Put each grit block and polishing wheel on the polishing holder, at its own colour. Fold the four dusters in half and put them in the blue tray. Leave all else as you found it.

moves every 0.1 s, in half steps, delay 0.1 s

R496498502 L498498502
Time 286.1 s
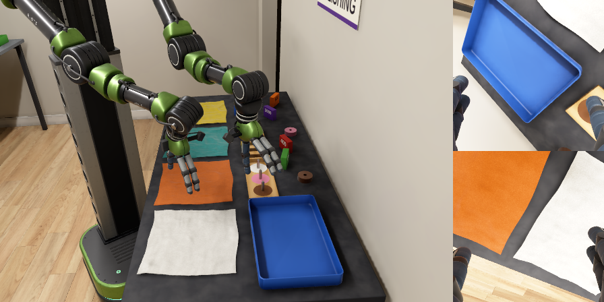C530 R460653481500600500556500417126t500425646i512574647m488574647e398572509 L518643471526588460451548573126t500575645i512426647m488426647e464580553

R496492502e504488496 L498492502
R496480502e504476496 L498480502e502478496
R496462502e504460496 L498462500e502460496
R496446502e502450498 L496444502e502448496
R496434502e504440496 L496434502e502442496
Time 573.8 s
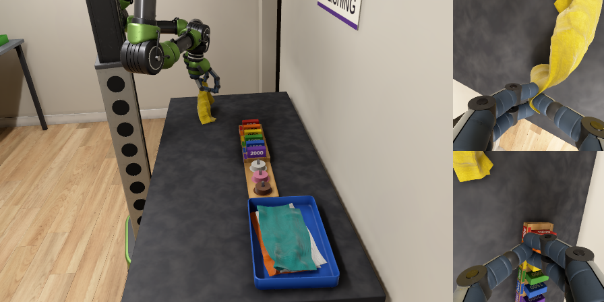C530 R481635611548587514583450525000t500496644i512503646m488503646e434576529 L466646675536593508410537478000t500513642i512502644m488501643e378572664

L493532538499502512500
L493534536497504512500
L492536533497504512500
L488538529497502514500
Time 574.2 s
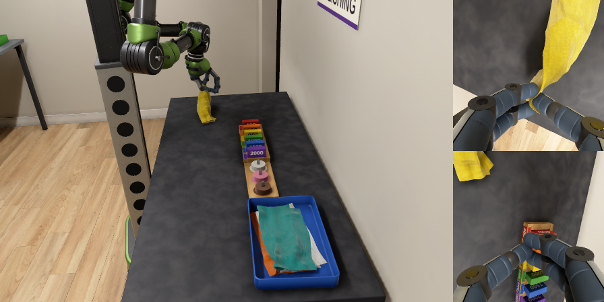C530 R481635611548587514583450525000t500496644i512503646m488503646e434576529 L465652681530595506407530479000t500513642i512502644m488501643e384574658

L484538527499502514500
L482538525499502514500
L480538523499502512500
L478538520497502512500i500518489
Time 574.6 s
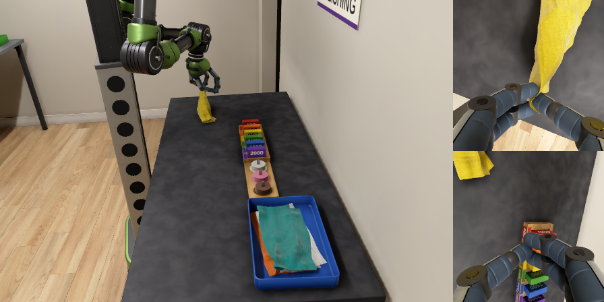C530 R481635611548587514583450525000t500496644i512503646m488503646e434576529 L462659685522597505405523480000t500513642i512502644m488501643e389576656

L475538518497502512500
L473538516497502510500
Rt500499500 L471538514499502510500
Rt500499500 L471538514499500510500
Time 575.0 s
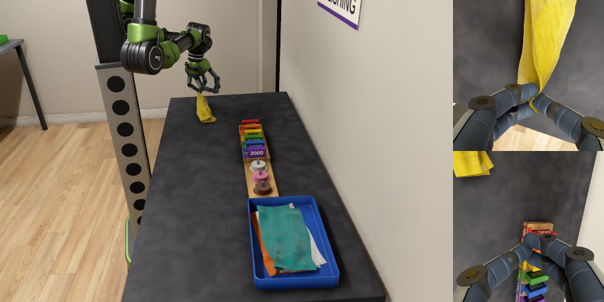C530 R481635611548587514583450525000t500495644i512503646m488503646e434576529 L458665688517599503403517481000t500513642i512502644m488501643e393577655

Rt500500499 L473534512499500510500
Rt500501500 L477530510499500508500
L481524509500502506500
L485518507500500506500
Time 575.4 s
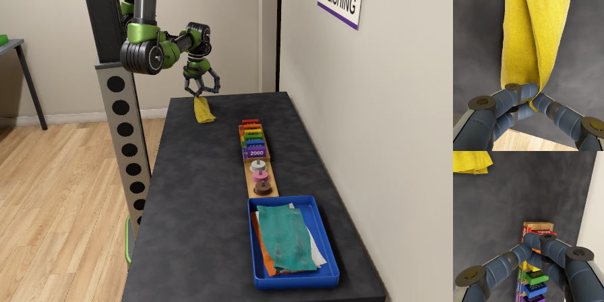C530 R481635611548587514583450525000t500495644i512503646m488503646e434576529 L454671690512599502403512481000t500513642i512502644m488501643e395578654

hold
L496504502500500502500
hold
hold
hold
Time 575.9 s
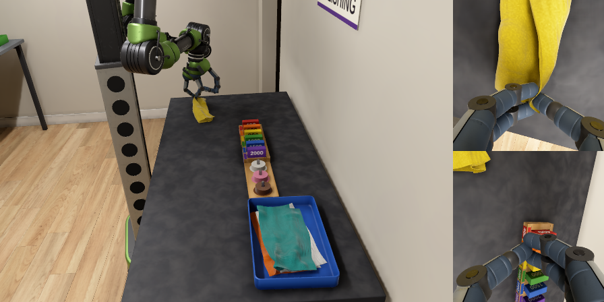C530 R481635611548587514583450525000t500495644i512503646m488503646e434576529 L453672690510599502402510482000t500513642i512502644m488501643e396578654

hold
R497506510500498504500t500498500i500501500m500501500
R494514524497496508500t500488501i500511501m500511501
R493526540495492514500t500478502i500517501m500517501
R490534551495490516500t500477501i500523500m500523500
R490540559495488520500i500518500m500518500
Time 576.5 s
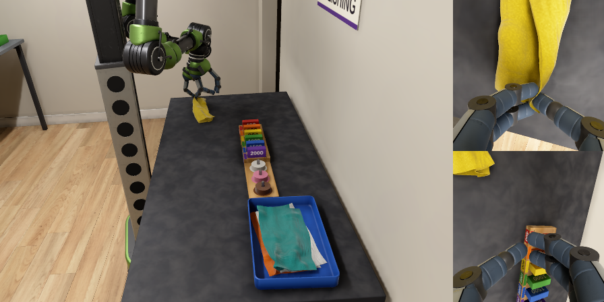C530 R480638615543589514585455528015t500482645i512514647m488514647e436578535 L453672690510599502402510482000t500513642i512502644m488501643e396578654

R488540561493488520500
R488542561493488520500t500498500i500505500m500505500
R488542561493488520500
R488542559492488522500
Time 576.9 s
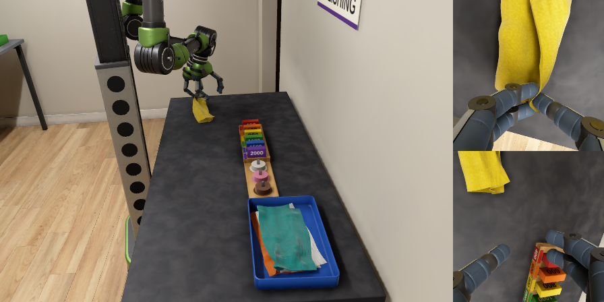C530 R478645625532594512587465535040t500471645i512528647m488528647e442582547 L453672690510599502402510482000t500513642i512502644m488501643e396578654

R486542559492488522500
R486544557490490521500
R486546557490488521500
R486550551490488521500
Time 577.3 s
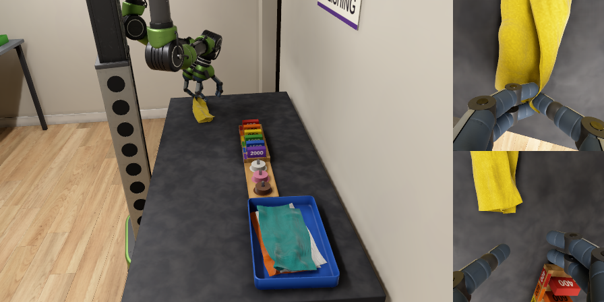C530 R476653635520598509588478542040t500471645i512528647m488528647e448583560 L453672690510599502402510482000t500513642i512502644m488501643e396578654

R487550545488488521500
R487546537490490521500
R488538529491492517500
R490530521493494514500
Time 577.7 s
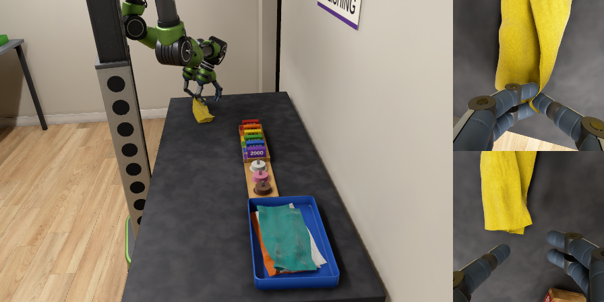C530 R474660642509599505587490548040t500471645i512528647m488528647e452583570 L453672691510599502402510482000t500513642i512502644m488501643e396578654

R493524514495496510500
R495514508
hold
R498500500500500502500
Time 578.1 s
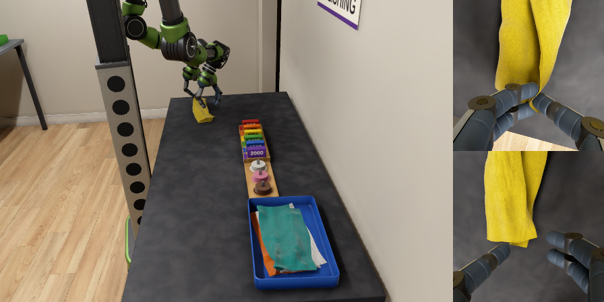C530 R472665645502600501586498551040t500471645i512528647m488528647e455582577 L453672691510599502402510482000t500513642i512502644m488501643e396578654

hold
hold
hold
R498504500498498502500t500492500i500508500m500508500
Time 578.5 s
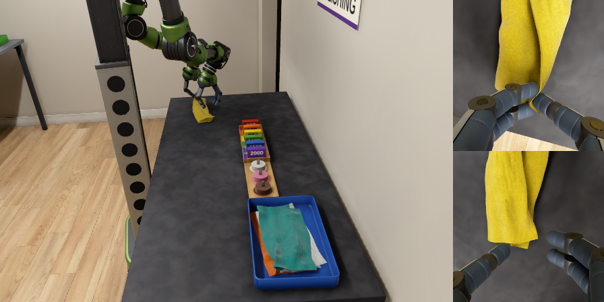C530 R472665645501600501586499551040t500471645i512528647m488528647e455581578 L453672691510599502402510482000t500513642i512502644m488501643e396578654

R498508500496498506500t500490500i500510500m500510500
R496512502493496508500
R496514502493496512500
R496518502493496514500
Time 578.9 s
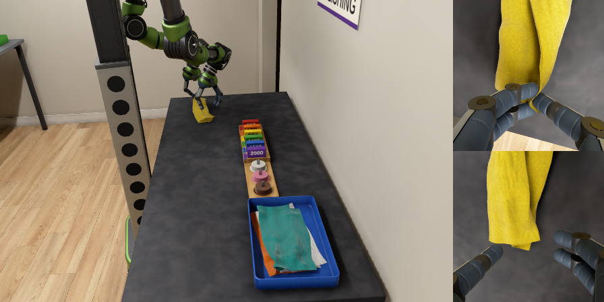C530 R472667645497600498585503553058t500462645i512537647m488537647e457581582 L453672691510599502402510482000t500513642i512502644m488501643e396578654

R498520502491496513500
R498522502491498513500
R498522502491498513500
R500524500491500515500
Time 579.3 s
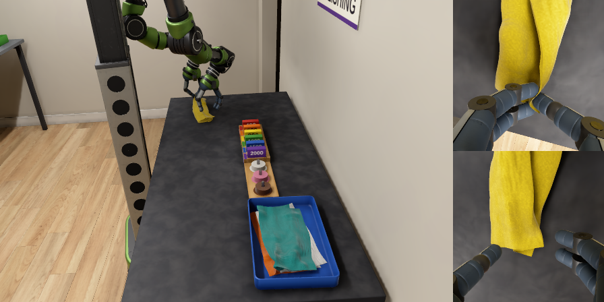C530 R471671645489599493583513554059t500461645i512538647m488538647e460578589 L453672691510599502402510482000t500513642i512502644m488501643e396578654

R500524500491500515500
R500524498491500513500
R498522498493500512500
R496516496495500508500
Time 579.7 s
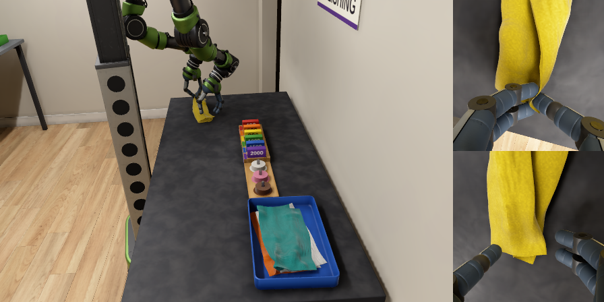C530 R471674646482598488582522553059t500461645i512538647m488538647e465575596 L453672691510599502402510482000t500513642i512502644m488501643e396578654

R494512496496500506500
R492508493
R490504493
R489500491
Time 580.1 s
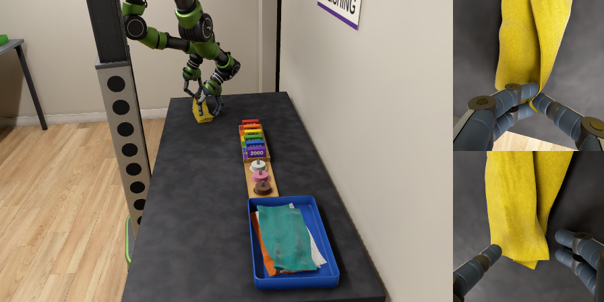C530 R470677645479597486581526552059t500461645i512538647m488538647e468572603 L453672691510599502402510482000t500513642i512502644m488501643e396578654

R485500489
R485498489
R483498489
R483496489
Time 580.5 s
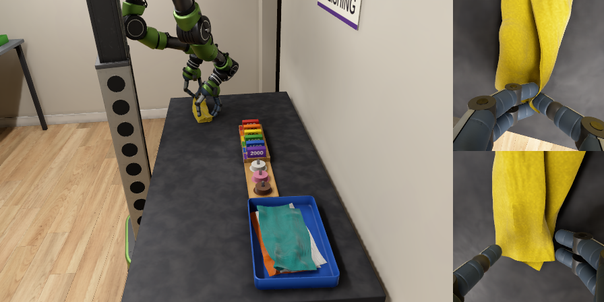C530 R468676643479597486581526552059t500461645i512538647m488538647e466574599 L453672691510599502402510482000t500513642i512502644m488501643e396578654

R485496489
R489496491
hold
R496498496
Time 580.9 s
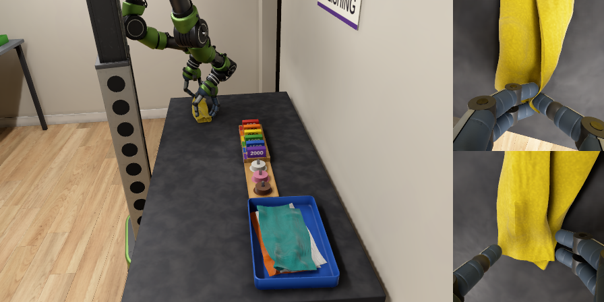C530 R466676642479597486581526552060t500461645i512538647m488538647e464575596 L453672691510599502402510482000t500513642i512502644m488501643e396578654

hold
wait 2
R500502498t500502500i500498500m500498500
R500504500502500502500t500507499i500494499m500494499
R502504500t500503500i500498500m500498500
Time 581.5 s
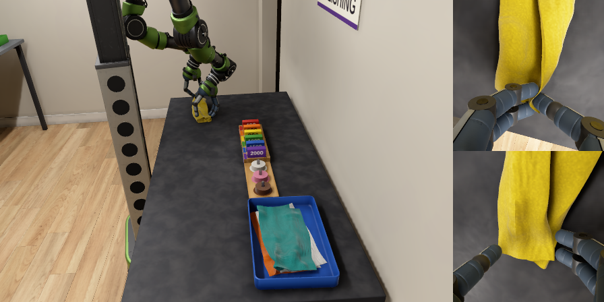C530 R466676642479597486581526552058t500462645i512538647m488537647e464575596 L453672691510599502402510482000t500513642i512502644m488501643e396578654

R502504500t500512498i500491499m500491499
R502502500t500502500i500497500m500497500
R502502500t500506500i500495500m500495500
R502502502t500513497i500489498m500489498
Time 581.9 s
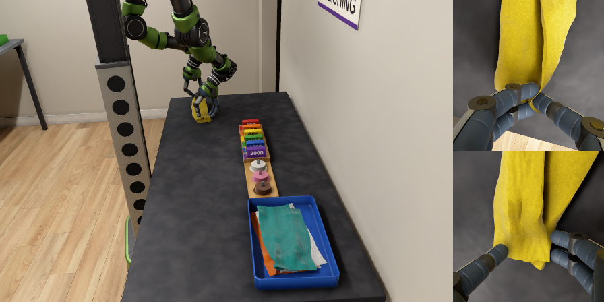C530 R466677642477596486581526552044t500470644i512531646m488531646e465574598 L453672691510599502402510482000t500513642i512502644m488501643e396578654

R504502502t500503501i500496501m500496501
Rt500504500i500496500m500496500
R504500502t500512497i500489498m500489498
Rt500524491i500480494m500481494
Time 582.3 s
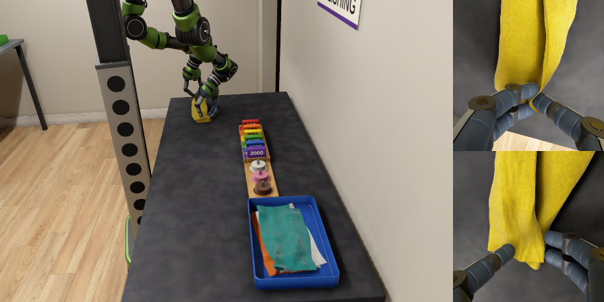C530 R467677643478597486581526552033t500476644i512526646m488525646e466574599 L453672691510599502402510482000t500513642i512502644m488501643e396578654

R504498500t500524490i500480494m500480494
R504498500t500514494m500487496
R504498502t500502501i500496500m500496500
Rt500496504i500501502m500501502
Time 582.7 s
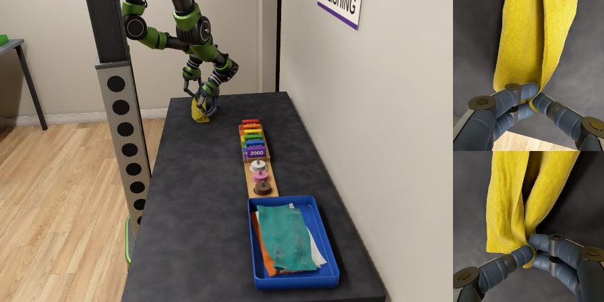C530 R468677643478596486581526552000t500496637i512509642m488509642e466573600 L453672691510599502402510482000t500513642i512502644m488501643e396578654

R500498500t500494505i500503503m500503503
Rt500494504
Rt500495504i500503502m500503502
Rt500496502
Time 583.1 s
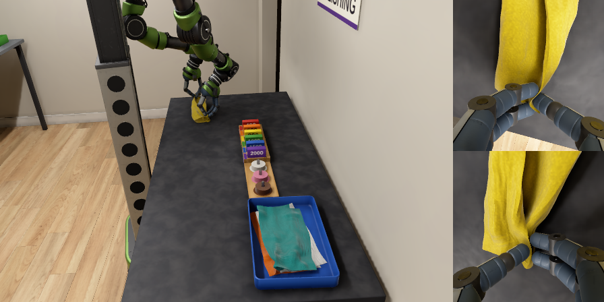C530 R468677644478596486581526552003t500491642i512511645m488511645e466573600 L453672691510599502402510482000t500513642i512502644m488501643e396578654

Rt500487503i500511502m500511502
Ri500512502
Ri500512501
Ri500506500
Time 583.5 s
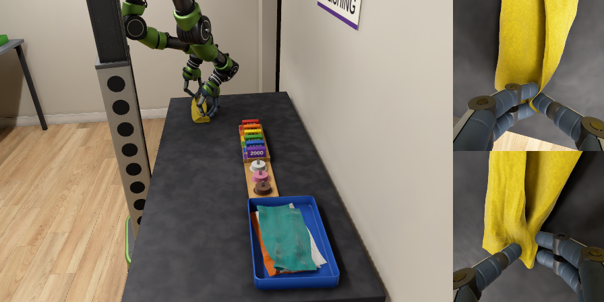C530 R468677644478596486581526552023t500480645i512520647m488520647e466573600 L453672691510599502402510482000t500513642i512502644m488501643e396578654

Ri500501500
Rt500499500
Ri500498500
L500494498500500498500
L502490498
hold
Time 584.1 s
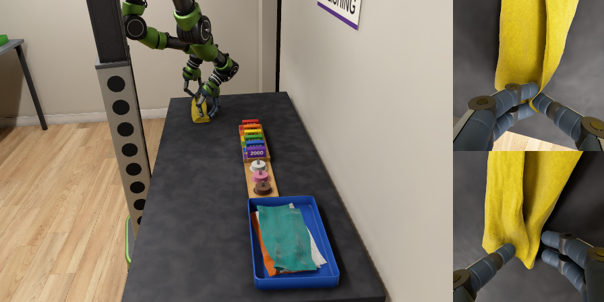C530 R468677644478596486581526552028t500477646i512522647m488522647e466573600 L453672691511599502402511482000t500513642i512502644m488501643e396578654

L500494498500500498500
hold
hold
hold
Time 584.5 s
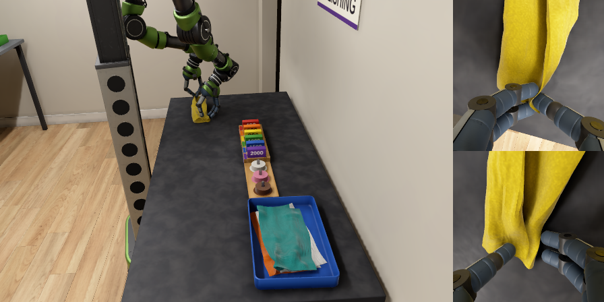C530 R468677644478596486581526552028t500477646i512522647m488522647e466573600 L453671691512599502402512482000t500513642i512502644m488501643e396578654

L500492498500500498500
L504484498500500496500
L506474498502502494500
L508468501503502490500
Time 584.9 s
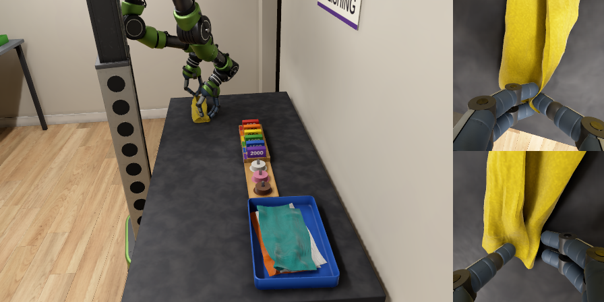C530 R468677644478596486581526552028t500477646i512522647m488522647e466573600 L454669691513599502403513482000t500513642i512502644m488501643e395577653

L510464499503502490500
L514464497503502488500
L516464495503504488500
L518464495503504488500
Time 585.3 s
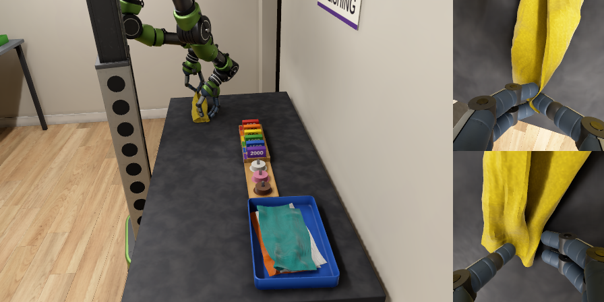C530 R468677644478596486581526552028t500477646i512522647m488522647e466573600 L456663691519598503403520483000t500513642i512502644m488501643e391576652

L519466493501504488500
L519466491501504488500
L519468491501504488500
L521468491503504488500
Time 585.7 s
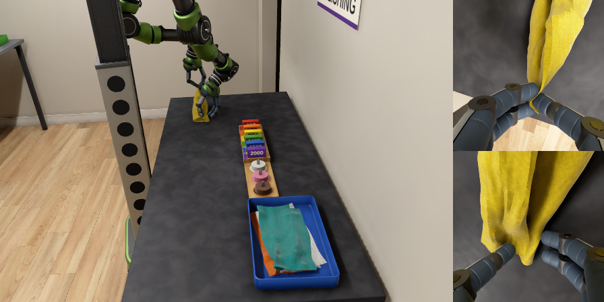C530 R468677644478596486581526552028t500477646i512522647m488522647e466573600 L460657690526597504405526486000t500513642i512502644m488501643e389575651

L519470491503504490500
L517474491501504490500
L513478493
L508484495500502494500
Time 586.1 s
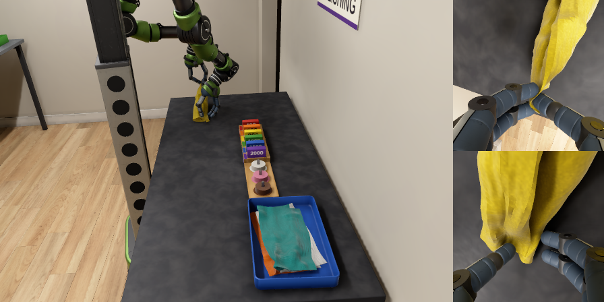C530 R468677644478596486581526552028t500477646i512522647m488522647e466573600 L463653689531595504406531488000t500513642i512502644m488501643e387574652

hold
hold
L500498498
hold
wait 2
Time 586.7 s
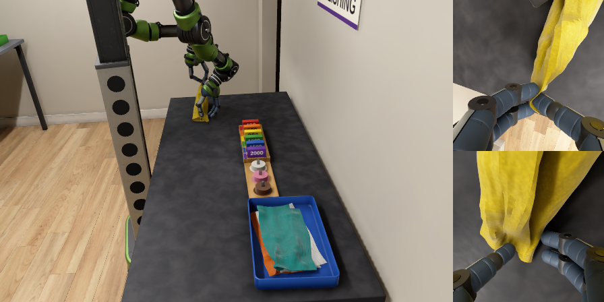C530 R468677644478596486581526552028t500477646i512522647m488522647e466573600 L464652688533594504406533489000t500513642i512502644m488501643e386574652

R500492500502504500500
R502486500504506500500
R504476502508512503500
R504472502510514503500t500501500m500499500
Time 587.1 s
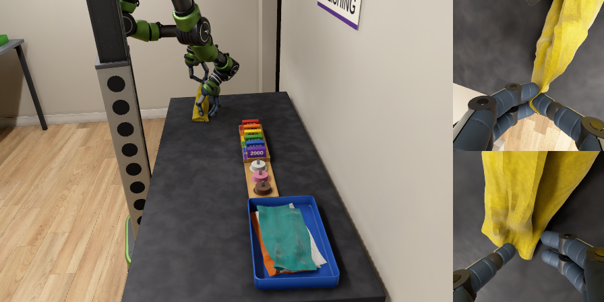C530 R468675644477597489583526550028t500477646i512522647m488522647e465575597 L464652689533594504406533489000t500513642i512502644m488501643e386574652

R504472504512518505500t500505499i500497499m500496499
R502476506512518505500t500502500i500498500m500498500
R501480508512518505500t500506498i500496499m500496499
R499482510512518505500t500499500i500499500m500500501
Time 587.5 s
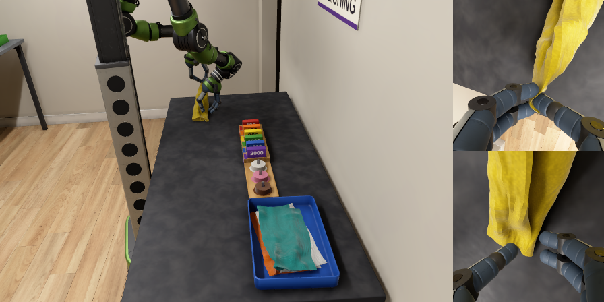C530 R469671646474596498587525543023t500480645i512520646m488520646e463578589 L464652688533594504406533489000t500513642i512502644m488501643e386574652

R499486510512518505500
R499486510512520505500i500501501m500501500
R497488508512520505500
R499490510512520505500
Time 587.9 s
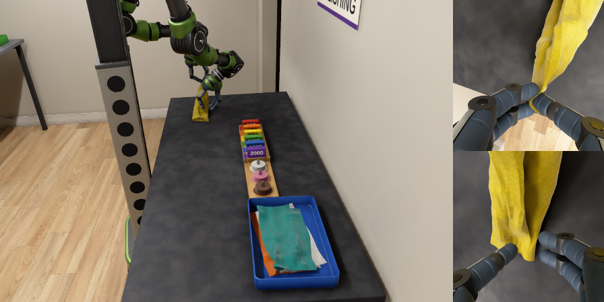C530 R469669648471596507590525535024t500479645i512520647m488520647e462579585 L464652688533594504406533489000t500513642i512502644m488501643e386574652

R497492508512518505500
R497492510512518505500
R497492510512520505500
R497492510510520505500
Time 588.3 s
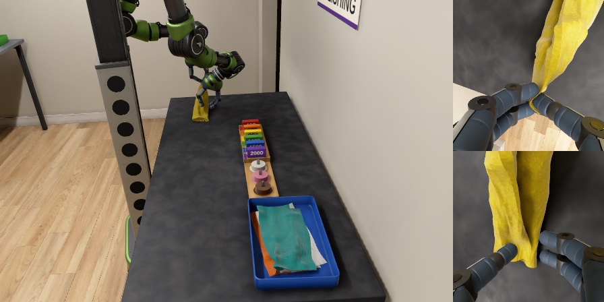C530 R469667649470594515593525528024t500479645i512520647m488520646e461580582 L464652688533594504406533489000t500513642i512502644m488501643e386574652

R499492510512520503500
R497492510512518503500
R497492508510516503500
R497492508510514503500
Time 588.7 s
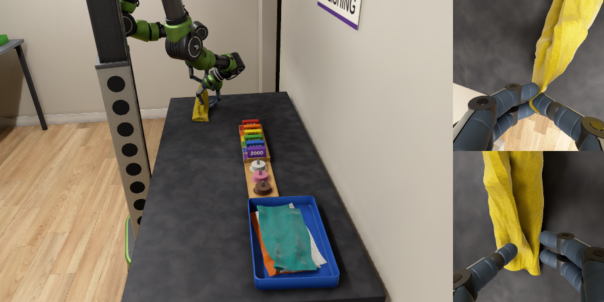C530 R469666652470592525595526518024t500479645i512520647m488520646e459581577 L464652688533594504406533489000t500513642i512502644m488501643e386574652

R498494506508512503500
R498498504506510500500
hold
hold
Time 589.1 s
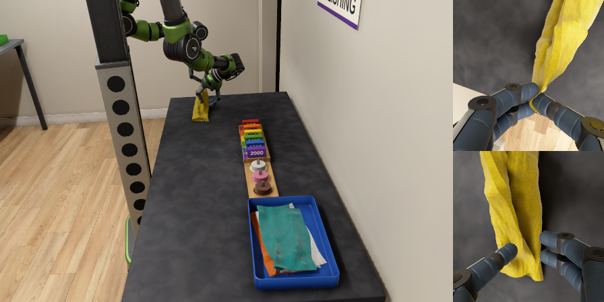C530 R468665653471591530596526514024t500479645i512520647m488520646e457582575 L464652688533594504406533489000t500513642i512502644m488501643e386574652

hold
R496500498500498502500t500495500i500504499m500505500
R494502498500494502500t500487500i500513499m500513500
R492504497500490504500i500512500
R490506495500488506500
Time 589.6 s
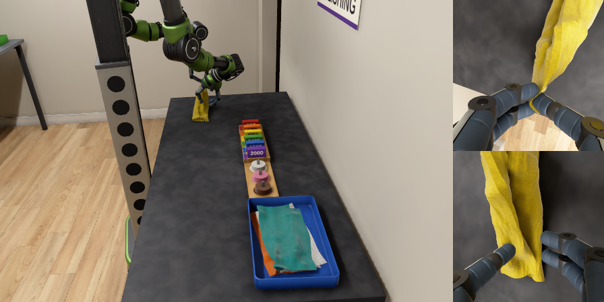C530 R468666653470591530595527515037t500472645i512527646m488526646e458582575 L464652688533594504406533489000t500513642i512502644m488501643e386574652

R488506495500486506500
R486508495500486506500
R486510495500486506500
R484512493498488506500
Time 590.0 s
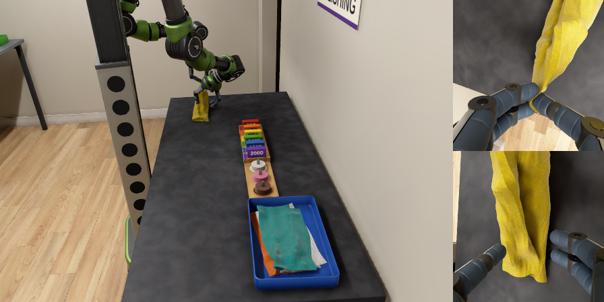C530 R466667652465590527593530522049t500466645i512532647m488532646e460581579 L464652688533594504406533489000t500513642i512502644m488501643e386574652

R484512495498490504500
R482514495
R482512497500496502500
R482510499
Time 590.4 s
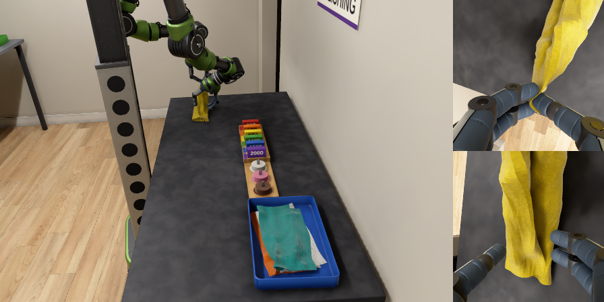C530 R464669651461589524591532526049t500466645i512532647m488533646e461580581 L464652688533594504406533489000t500513642i512502644m488501643e386574652

R480508499
R480504499
R478502496
R478498496
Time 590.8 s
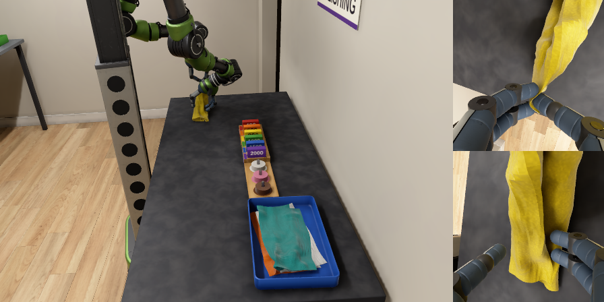C530 R460671651461589524590533527049t500466645i512532647m488533646e460580581 L464652688533594504406533489000t500513642i512502644m488501643e386574652

R480498497
R482496497
R486496497
R488496497
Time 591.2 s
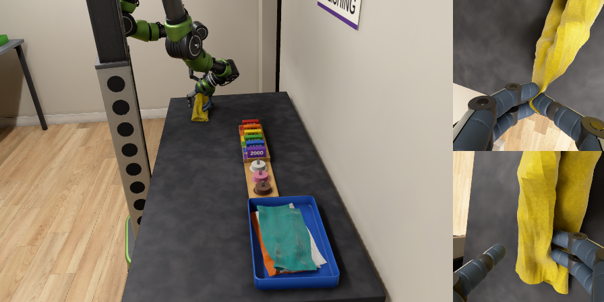C530 R457670651461589524590533527049t500466645i512532647m488533646e458581579 L464652688533594504406533489000t500513642i512502644m488501643e386574652

hold
hold
hold
hold
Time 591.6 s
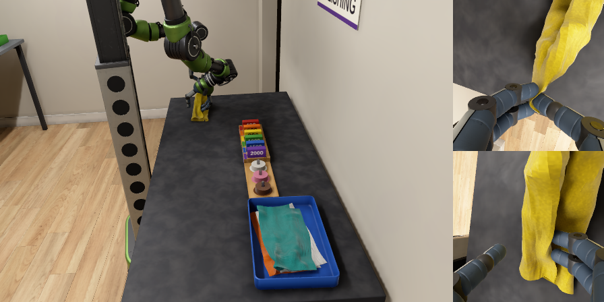C530 R456670651461589524590533527049t500466645i512532647m488533646e458581578 L464652688533594504406533489000t500513642i512502644m488501643e386574652

R502500498
R504500498t500504500i500496500m500496500
R506500498i500495500m500495500
R506498500500500498500t500505500i500495500
R506498500t500504500i500495500m500495500
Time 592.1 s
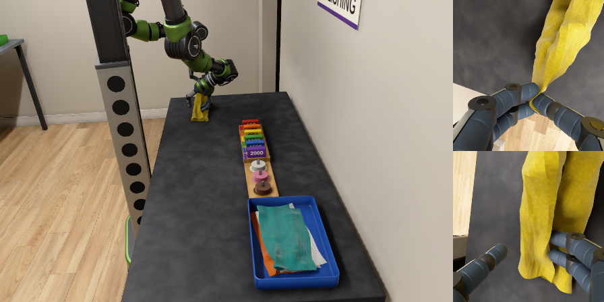C530 R457670651461589524591533527042t500470645i512529647m488529646e458581579 L464652688533594504406533489000t500513642i512502644m488501643e386574652

R506498500t500504500i500495500m500495500
R506498500t500504500i500495500
R506498500t500504500i500495500m500496500
R506498500t500504500i500495500m500496500
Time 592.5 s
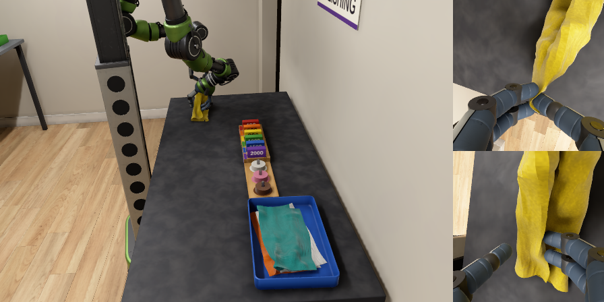C530 R458670651461589524591532527033t500474645i512524647m488524646e458581579 L464652688533594504406533489000t500513642i512502644m488501643e386574652

R506498500t500504500i500495500m500496500
R506498500t500504500i500495500m500496500
R506498500t500504500i500495500m500496500
Rt500504500i500495500m500496500
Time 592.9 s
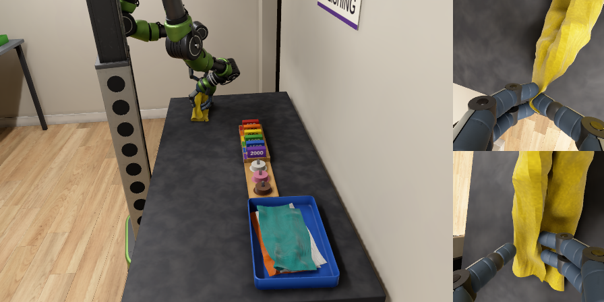C530 R459670651461589524591532527024t500478645i512518647m488520646e459581579 L464652688533594504406533489000t500513642i512502644m488501643e386574652

R504500500t500508500i500495500m500496500
R504502500t500504500i500495500m500496500
R506502500t500504500i500495500m500496500
R506502500t500504500i500495500m500496500
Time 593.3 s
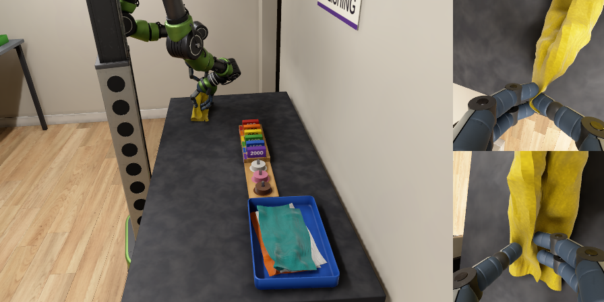C530 R460670652461589524591532527012t500484645i512512647m488515646e460581580 L464652688533594504406533489000t500513642i512502644m488501643e386574652

R506502500i500495500m500496500
Rt500504500i500495500m500496500
Rt500504500i500495500m500496500
Rt500504500i500494500m500495500
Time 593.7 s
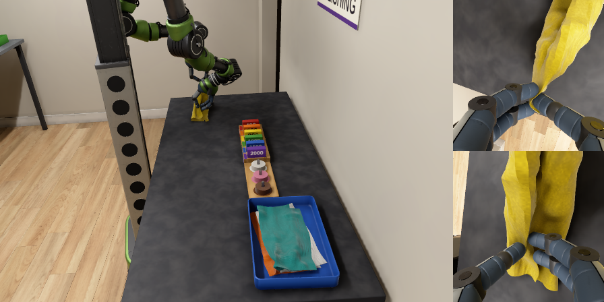C530 R461670652461589524591532527003t500489645i512507647m488511646e460580581 L464652688533594504406533489000t500513642i512502644m488501643e386574652

Rt500504500i500494500m500495500
Rt500504500i500495499m500495500
Rt500505500i500496499m500495500
Rt500506500m500495500
